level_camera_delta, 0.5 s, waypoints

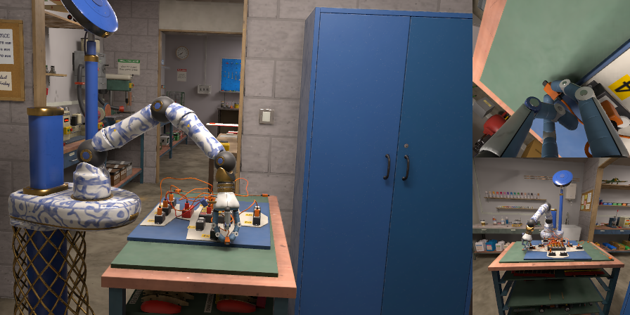R -8 497 1464, 7 95 -29, -10 30 95, 22, tips 0 29 102, 13 0 147, -14 3 147. Base. Camera 555, 1 15 99, 100 -4 0

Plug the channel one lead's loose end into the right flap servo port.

R477379534550505499485t500499500i484498493m516497492 B500500500
